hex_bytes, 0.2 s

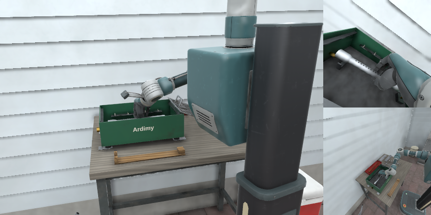R -120 421 1087, -18 97 18, -27 -22 94, 14, tips 15 31 124, 21 60 126, 4 60 125, -12 60 121, -28 57 109. Base. Camera 1284, -1 32 95, 100 3 0

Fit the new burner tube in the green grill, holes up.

7EF7FA8278007FA81CFFF800800800800800800800800800800800800800800800800800800
